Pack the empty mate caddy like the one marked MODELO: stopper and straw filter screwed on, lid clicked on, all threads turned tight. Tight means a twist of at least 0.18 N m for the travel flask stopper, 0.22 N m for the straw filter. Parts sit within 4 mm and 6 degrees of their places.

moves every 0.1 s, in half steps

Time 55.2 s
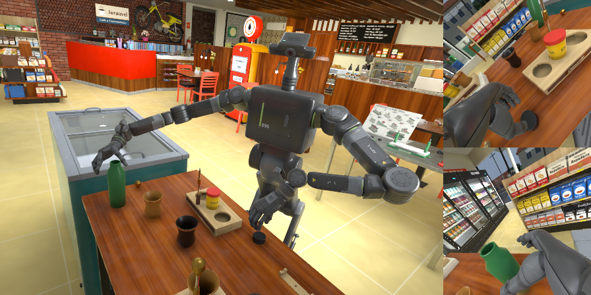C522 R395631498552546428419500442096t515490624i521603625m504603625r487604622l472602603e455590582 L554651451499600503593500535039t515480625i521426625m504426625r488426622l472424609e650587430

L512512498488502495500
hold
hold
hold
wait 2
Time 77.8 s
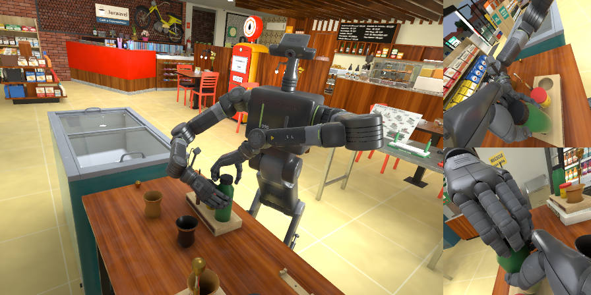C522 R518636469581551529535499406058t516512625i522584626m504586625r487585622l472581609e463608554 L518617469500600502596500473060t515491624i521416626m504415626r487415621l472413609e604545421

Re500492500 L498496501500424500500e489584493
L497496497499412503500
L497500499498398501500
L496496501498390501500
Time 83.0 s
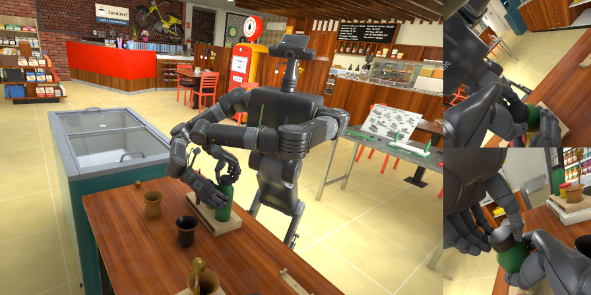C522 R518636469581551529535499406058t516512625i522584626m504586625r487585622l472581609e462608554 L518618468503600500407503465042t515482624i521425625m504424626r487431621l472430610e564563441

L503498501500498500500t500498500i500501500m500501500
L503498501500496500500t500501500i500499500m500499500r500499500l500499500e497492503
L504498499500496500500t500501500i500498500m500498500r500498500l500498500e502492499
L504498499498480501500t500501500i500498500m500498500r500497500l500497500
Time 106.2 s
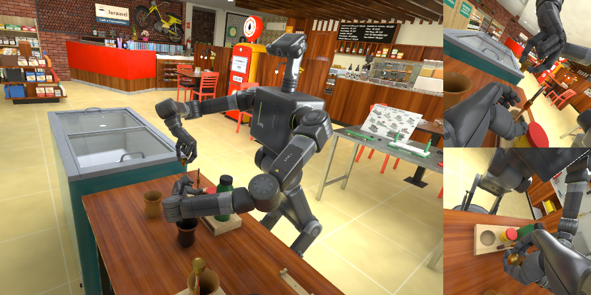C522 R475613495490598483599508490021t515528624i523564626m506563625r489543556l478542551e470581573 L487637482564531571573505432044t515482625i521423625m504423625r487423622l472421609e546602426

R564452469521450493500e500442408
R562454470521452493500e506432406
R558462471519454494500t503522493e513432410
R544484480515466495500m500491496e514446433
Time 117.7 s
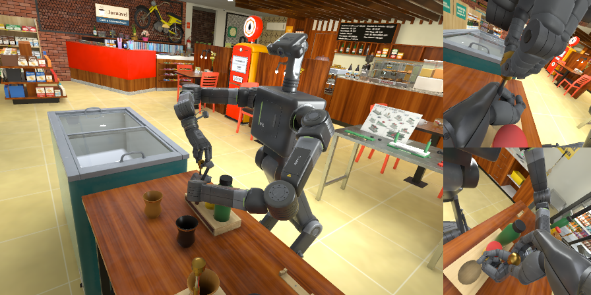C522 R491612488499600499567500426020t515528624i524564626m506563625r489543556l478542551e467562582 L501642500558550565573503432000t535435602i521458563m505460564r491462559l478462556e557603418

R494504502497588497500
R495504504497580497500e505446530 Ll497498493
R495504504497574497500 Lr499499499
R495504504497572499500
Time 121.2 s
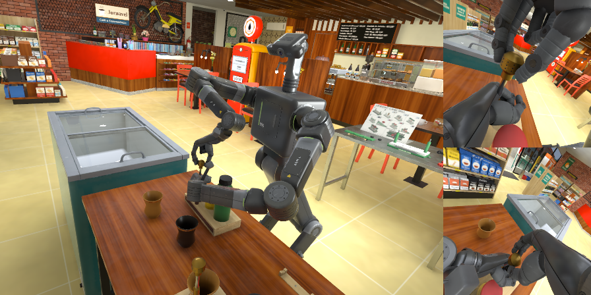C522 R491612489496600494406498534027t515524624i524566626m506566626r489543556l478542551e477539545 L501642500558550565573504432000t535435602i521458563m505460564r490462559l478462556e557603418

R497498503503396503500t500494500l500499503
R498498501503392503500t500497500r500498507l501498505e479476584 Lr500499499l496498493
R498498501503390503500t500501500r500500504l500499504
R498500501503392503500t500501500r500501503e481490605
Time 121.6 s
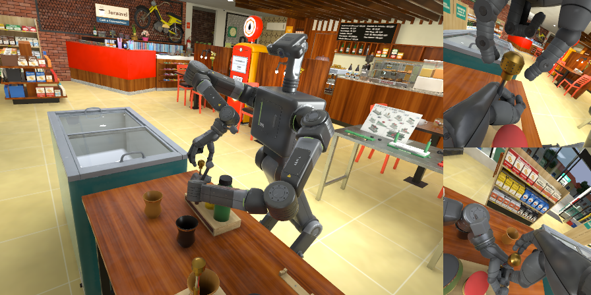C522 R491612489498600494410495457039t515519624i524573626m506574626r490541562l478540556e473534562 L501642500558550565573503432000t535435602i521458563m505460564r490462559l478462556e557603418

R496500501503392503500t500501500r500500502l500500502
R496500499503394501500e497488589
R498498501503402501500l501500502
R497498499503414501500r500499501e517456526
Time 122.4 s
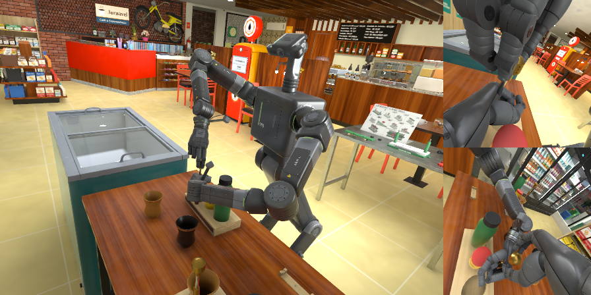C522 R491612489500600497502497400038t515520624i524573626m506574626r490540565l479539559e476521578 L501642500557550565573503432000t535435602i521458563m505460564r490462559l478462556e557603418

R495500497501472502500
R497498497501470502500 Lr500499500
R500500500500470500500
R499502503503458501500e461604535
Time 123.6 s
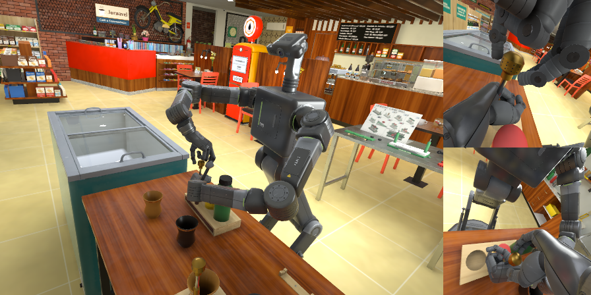C522 R491612489498600499600502497038t515520624i524574626m506574626r490540566l479540559e469557562 L501642500557550565573503432000t535435602i521458563m505460564r490463559l478462555e557603418

R500502500504392507500e529480405 Lr500499499
R498500501504392507500
R496498501504390507500e533478425
R497502503504390507500e532472435
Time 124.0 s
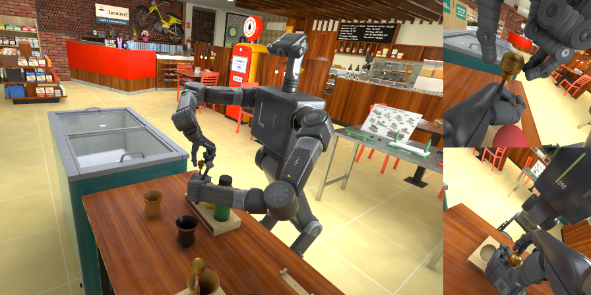C522 R491612489496600498572504570038t515520624i524574626m506574626r490540566l479540559e475554544 L501642500558550565573504432000t535435602i521458563m505460564r490462559l478462555e557603418

R497500503504390507500e525488452
R497498503504392505500
R499500503503424503500
R499498503503466503500
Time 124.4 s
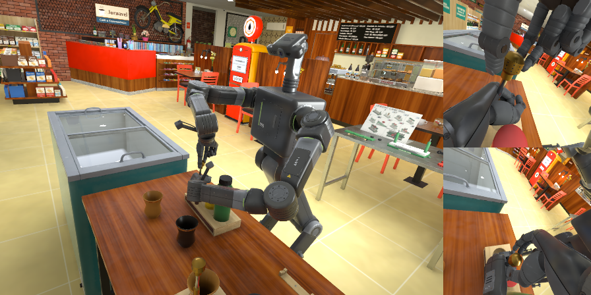C522 R491612489494600497508504600038t515520624i524574626m506574626r490540566l479540559e478552537 L501642500558550565573504432000t535435602i521458563m505460564r490462559l478462555e557603418

hold
R496500501500500500500 Lr499499499
hold
Rt500501500i500498500m500498500
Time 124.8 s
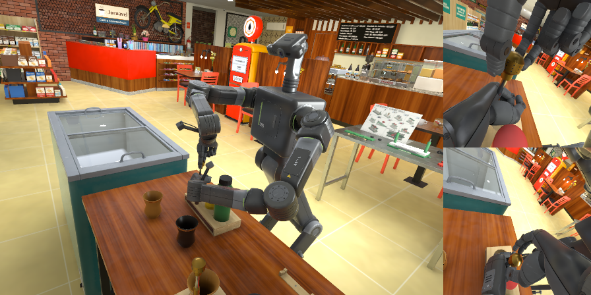C522 R491612489494600497504503600038t515520624i524574626m506574626r490540566l479540559e479551537 L501642500558550565573504432000t535435602i521458563m505460564r490462559l478462555e557603418

Rt500507500i500492500m500493500
R500500500500502500500t500512500i500488500m500488500 Lr499499500
R500500500500504500500t500506499i500496499m500497499
R501498502500506500500t501516495i499492497m500493496r500500498l500500498
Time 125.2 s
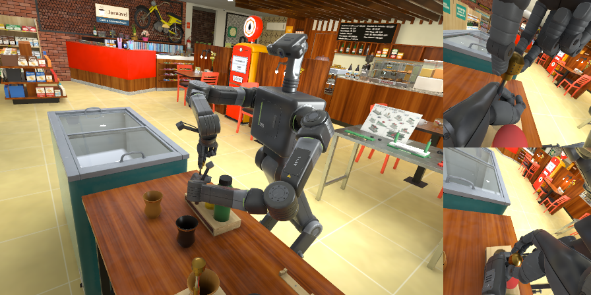C522 R491612489494600497506503600024t515527625i524565626m506566626r490540566l479540559e479552537 L501642500557550565573504432000t535435602i521458563m505460564r490462559l478462555e557603418

R501500502497534499500t503528489i498487495m499487494r500500497
R498500501497572497500t503533487i498484495m499484494r500500497l501500497e490506516 Ll496499493e504500499
R498498501497596497500t503531487r500500497e488490527 Lr500499499
R498498501495606497500t503532487i497484495r500500497l501501498
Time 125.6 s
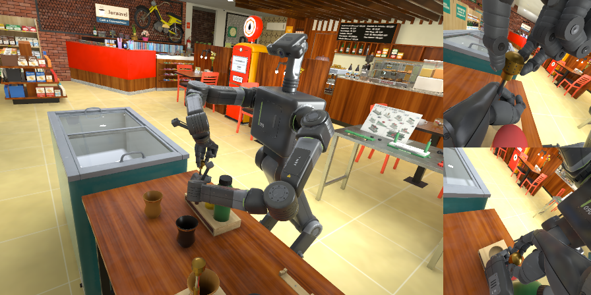C522 R491612488494600499548504587020t515530624i525564625m505565625r490540562l479540556e477552539 L501642500557550565573504432000t535435602i521458563m505460564r490462559l477462555e557603418

R498498501494608495500r500500497l500501498e472506557
R498498501494610495500i497484494r500500497l500500498
R498500501496608495500r500501497l500500498
R498500501496608495500 Ll497499494
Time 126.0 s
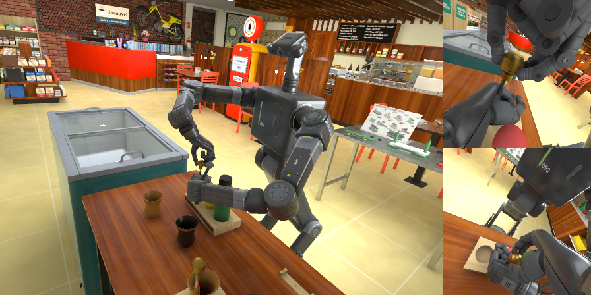C522 R491612489496600500597504525020t516530624i524564625m505565625r490540559l479540554e471554554 L501642500557550565573504432000t535435602i521458563m505460564r490462559l477462555e558603418

R497498499495608497500t503530487r500501498l500501498e476500596
R496500499495610497500
R496500499495610497500e491480597
R496500499495608497500r500501499l500501499
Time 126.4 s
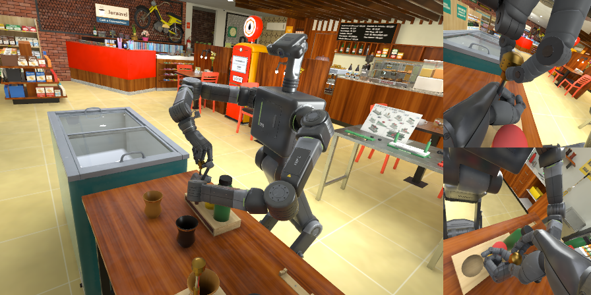C522 R491612489498600499585501447020t516530624i524564625m505565625r490541557l478541552e467553574 L501642500557550565573503432000t535435602i521458563m505460564r490462559l478463556e557603418

R496498499495596497500e505450563 Ll496498494
R494500500497578497500
R493500498497570499500e514426519
R493500498497564499500
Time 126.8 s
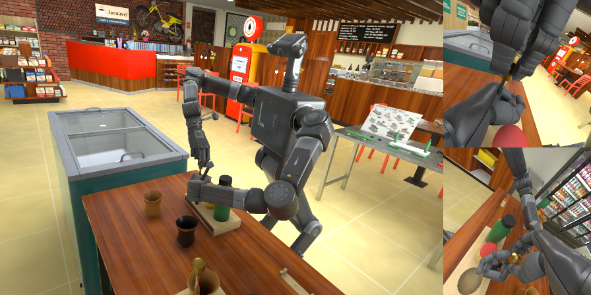C522 R491612489500600498538498408020t516530624i524564625m505565625r490542556l478542551e469541584 L501642500557550565573503432000t535435602i521458563m505460564r490462559l477462556e557603418

R493500498498554501500
R494500500500548500500e517446486
R496500499500546500500e502492499 Ll496498493
R494500500500546500500e489536512
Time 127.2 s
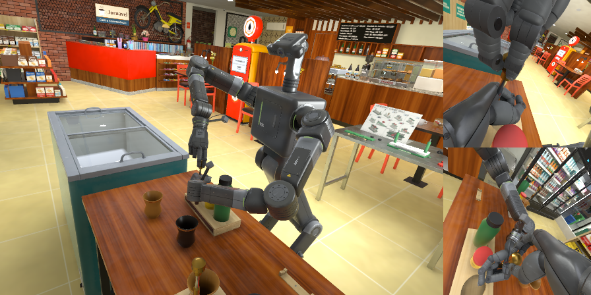C522 R491613489500600497502497400020t516530624i524564625m505565625r490542556l478542551e472531583 L501642500558550564573503432000t535435602i521458563m505460564r490462559l477462556e557603418

R494502502499562498500e480572510
R494500502497584499500
R494500500497600499500
R494500500497608497500t501530487r499501499 Lr499499500
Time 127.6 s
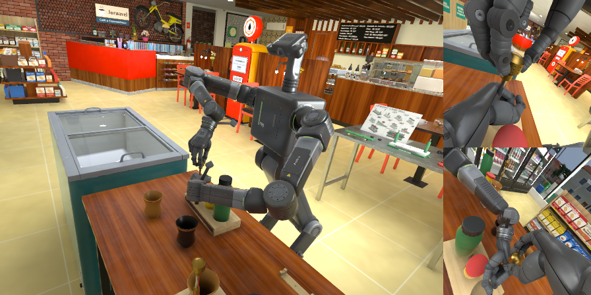C522 R491613489500600495448496415020t516530624i524564625m505565625r490542556l478542551e468543580 L501642500558550564573503432000t535435602i521458563m505460564r490462559l477462556e557603418

R496500499497612497500e503516398
R494500502497610499500
R494500502499610498500e520514391
R497500503499610496500e528504397
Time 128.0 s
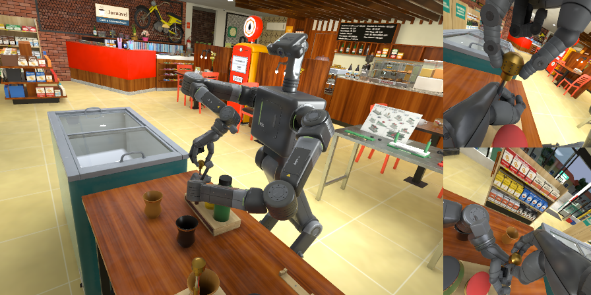C522 R491613489498600493402496479020t516529624i524563625m505564625r489543556l478542551e470547559 L501642500558550564573503432000t535435602i521458563m505460564r490462559l477462556e557603418

R497500503499610496500e537482404
R497500503501610496500e544454415
R497498505501586497500e541450437 Lr500499499
R497498505502544499500
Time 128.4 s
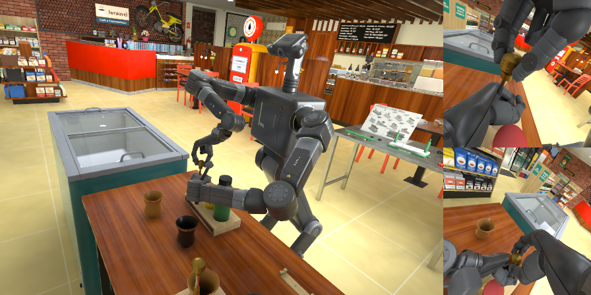C522 R491613488495600494414499550020t515529624i524563625m505564625r489543555l478542551e478541542 L501642500558550564573503432000t535435602i521458563m505460564r490462559l477462556e557603418

R497498505
hold
Ll497498494
R499500503500500500500
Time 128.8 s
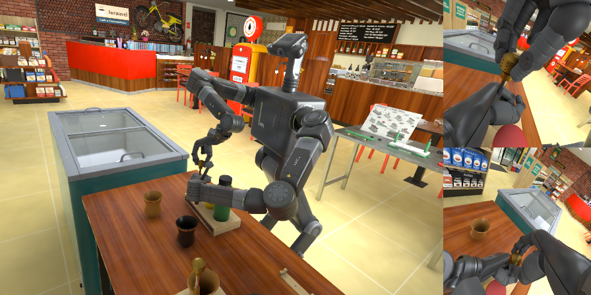C522 R491613488494600494417499555020t515529624i524563625m505564625r489543555l478542551e479540541 L501642500558550564573503432000t535435602i521458563m505460564r490462559l477462556e557603418

hold
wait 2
R499500503500500500500
hold
hold
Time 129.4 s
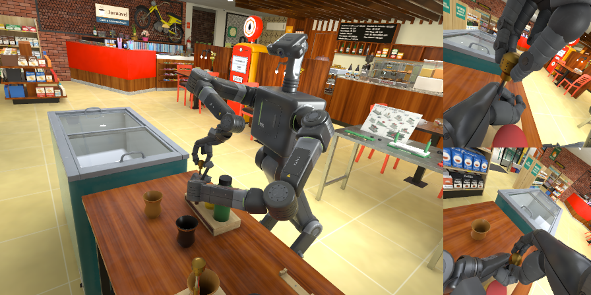C522 R491613488494600493417498555020t514529624i524563625m505564625r489543555l478542551e479540540 L501642500558550564573503432000t535435602i521458563m505460564r490462559l478462556e557603418

hold
R497498503501498497500t502523492i498490497m500491496
R497498505t500507498i499497499m500497499
R497498505502496499500t500499500i500501500m500501500
R497500505502488499500t500499500i500501500m500501500
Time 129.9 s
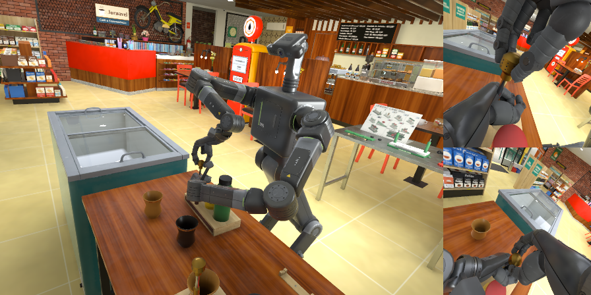C522 R491613488494600494416499554023t515527624i524564625m505565625r489543555l478542551e479540541 L501642500558550564573503432000t535435602i521458563m505460564r490462559l478462556e557603418

R497500505502454499500t500499500i500502500m500502500
R497500505503420501500t499499500i500503500m500503500
R497500503503400503500t499495499i500507500m500506500r500499502l500499501e483470560
R497500503505392503500t499494499i500507500m500506500r500499504l501498503
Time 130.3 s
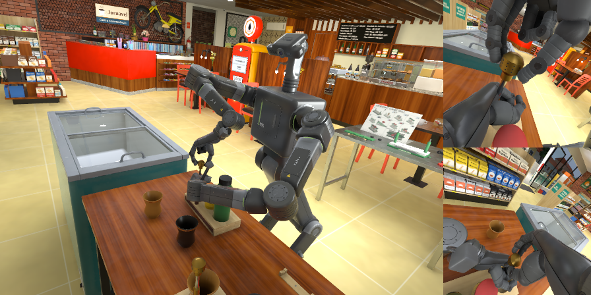C522 R491613489496600493400497507030t515523624i524568625m505569625r489543556l478542551e476536549 L501642500558551564573503432000t535435602i521458563m505460564r490462559l478462556e557603418

R498498501505390503500t500495500r500498507l501498506
R498498501503390503500t500499501m501502501l501499503e480488601
R498500501503388503500r500500502l500500502 Lr499500499
R498500501503390503500r500500502l500500502e493490597 Ll496499493
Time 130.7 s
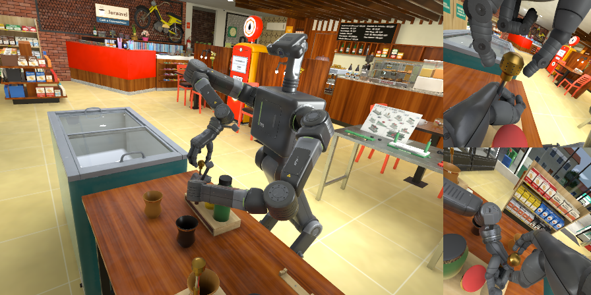C522 R491613489498600495420495440039t515519624i524572625m506573625r490541562l478540556e472533570 L501642500557550564573503432000t535435602i521458563m505460564r490462559l478462556e557603418

R498500501503398501500
R498498501503404501500r500500502e514462544
R497498499501424502500r500500502l501500501
R497496497498450501500l501500501e522450491
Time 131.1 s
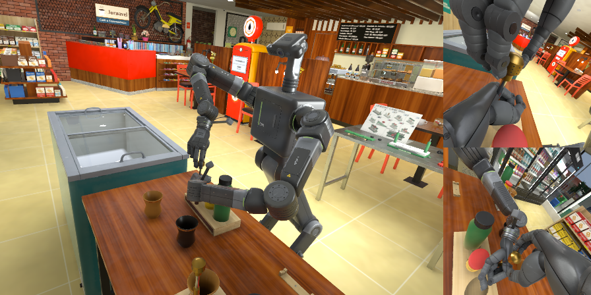C522 R491613489499600497485497401038t515520625i524573625m506573626r490541565l478540558e474526580 L501642500557550565573503432000t535435602i521458563m505460564r490463559l477462555e557603418

R499498498500464500500e522452478 Lr500499499
R497498499500468500500l500499501e518464477
R497498499500470500500e503496495 Ll496499494
R497498499501470502500 Ll497499494
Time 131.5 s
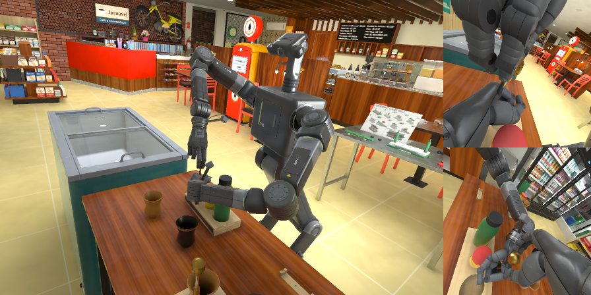C522 R491612489500600497510497401038t515520625i524573625m506573626r490541566l478539559e477520576 L501642500557550565573503432000t535435602i521458563m505460564r490462559l477462555e557603418

R498500501503470501500
R498500501503460501500e462602537
R500500500503442501500e461630529 Ll496498494
R500500500501430502500e470634512
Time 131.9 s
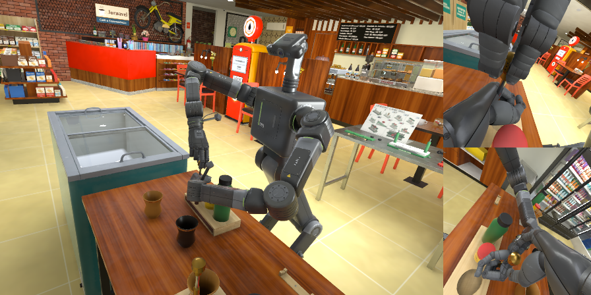C522 R491613489499600498540499409038t515520625i524573625m506573626r490541566l478539559e469540583 L501642500557550564573503432000t535435602i521458563m505460564r490462559l477463555e557603418

R498500501501420502500
R500500500503406503500
R501500497503394503500
R501500497503390503500 Lr500499500
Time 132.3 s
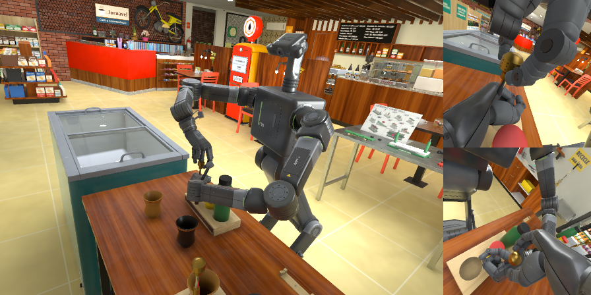C522 R491613489498600499588501453038t515520625i524573625m506573626r490541566l478539559e467557573 L501642500557550565573503432000t535435602i521458563m505460564r490462559l477463556e557603418

R502500499504388505500e515510395
R500498500504390505500e522492397
R500498500504390505500e528476403 Lr499499499
R501500502504392507500
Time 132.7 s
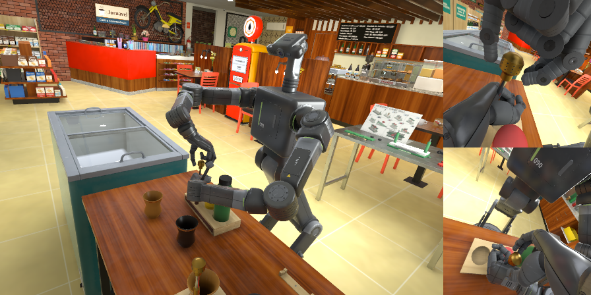C522 R491613488497600498595503532038t515520625i524573625m506573626r490541566l478539559e471557553 L501642500557551564573503432000t535435602i521458563m505460564r490462559l477462556e557603418

R499500503504390507500e532476423
R499500503504390507500e533472431
R497498503504390507500e525486452
R499498503504390507500
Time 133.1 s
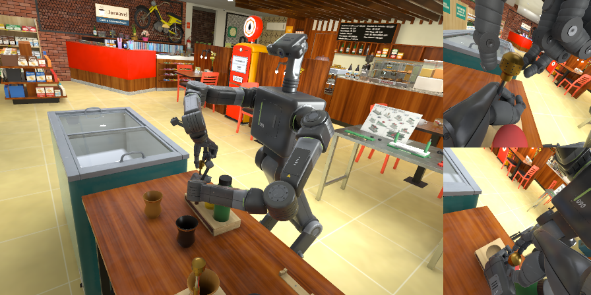C522 R491613488495600498542504591038t515520625i524573625m506573626r490541566l478539559e477553539 L501642500558551564573503432000t535435602i521458563m505460564r490462559l477462556e557603418

R499500503504416505500
R499498503501458504500
hold
Lr500499499
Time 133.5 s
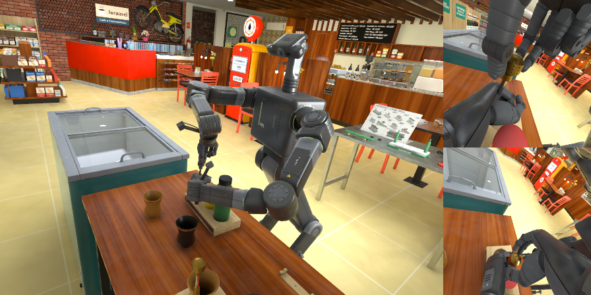C522 R491612489494600497504503600038t515520625i524573625m506573626r490541566l478539559e479552537 L501642500558551564573503432000t535435602i521458563m505460564r490462559l477462556e557603418

hold
Rt500507500i500496501m500493500
R498500501500502500500t500512500i500490501m500488500
R498500501500504500500t500511499i500489500m500494499 Ll496498493
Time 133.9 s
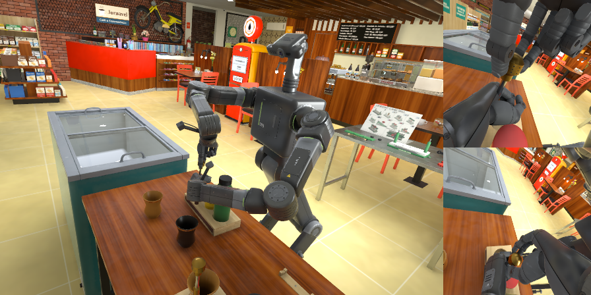C522 R491613488493600497505503600024t515527625i524566626m506566626r490541566l478539559e479552537 L501642500558551564573503432000t535435602i521458563m505460564r490462559l477462556e557603418

R499500503500506500500t500506499i500493499m500497499
R499500503499526498500t501507498i499497499m500494498
R498500501497564497500t502520494i498491497m499489496r500500498l501501498
R498500501497592497500t504527491i498488496m499486495r500500497e486496523 Le506500498
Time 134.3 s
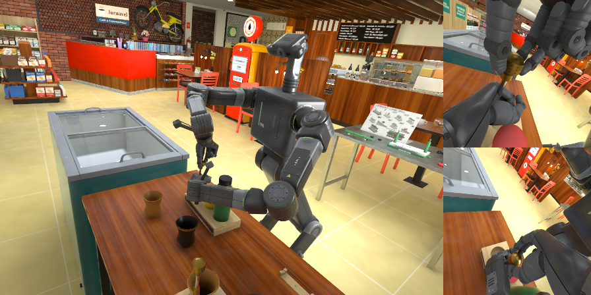C522 R491613488494600498536504593021t514528624i524564626m506564625r490541564l479539558e478554538 L501642500558550564573503432000t535435602i521458563m505460564r490462559l477462556e557603418

R498498501497604497500t503525491i498488496l501501497e482490537
R498498501495608497500t504527491i498487496m500487495r500500497
R498498501494608495500t504529489i497486495m500485494r500500497l501500498e469512569 Le504502499
R498498501494610495500l500500498
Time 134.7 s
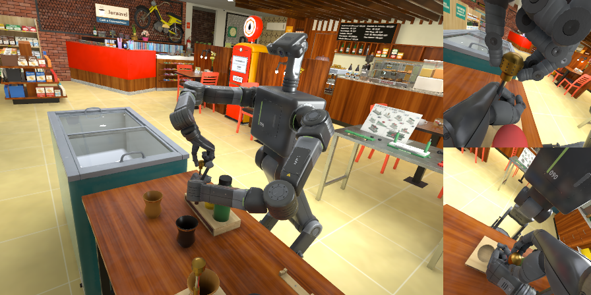C522 R491613488495600499592505539020t514529624i524564625m506564626r490541561l479540555e473554548 L501642500558551564573503432000t535435602i521458563m505460564r490462559l477462556e557603418

R496498501497608497500r500500497l500500498
R496498501496610495500t503527490m499486494l500500498
R496500501494608495500e481498598
R496500501495608497500t503526490i498487495r500501498l500501498 Lr499499499
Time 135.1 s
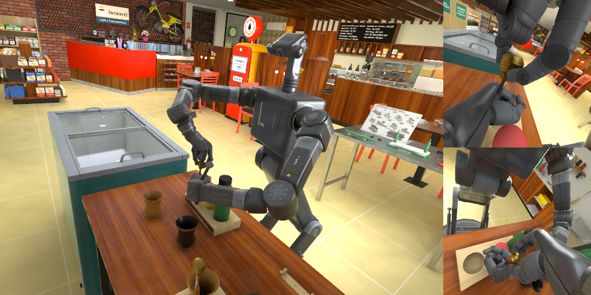C522 R491613488498600499592502460020t515529624i524564626m506564626r490540559l478540553e468556568 L501642500557551564573503432000t535435602i521458563m505460564r490462559l477462555e557603418

R496500499497608497500t503525491i498487496m499487494r500501498e497466589
R496498499497600497500
R496498499496584499500
R496500499496572499500r500501499l500501499
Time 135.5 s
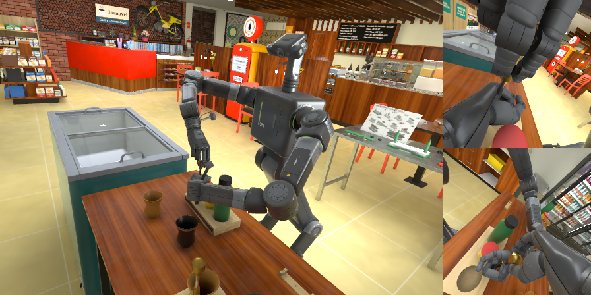C522 R491613489499600498546499411020t515529624i525564626m505564625r490541557l478541552e468547583 L501642500558550564573503432000t535435602i521458563m505460564r490462559l477462555e557603418

R496500499497566499500e515426508 Lr500499499
R496500499497560499500
R496500499499554498500e511456494
R498500501499552498500e499508503
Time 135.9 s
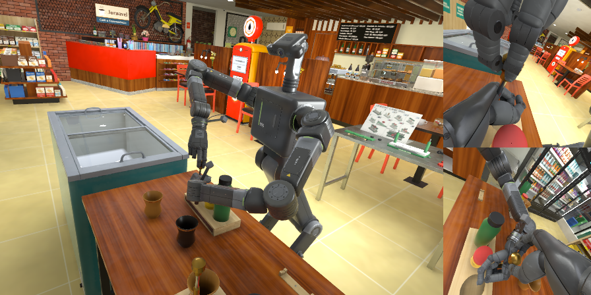C522 R491613489500600497505497400020t515529624i525564626m505564625r490542556l478542551e471535584 L501642500558550564573503432000t535435602i521458563m505460564r490462559l477462555e557603418

R498500501500556500500e487552511 Ll496499494
R496500501497574499500e482582504
R496500501497592497500
R496500501495604497500
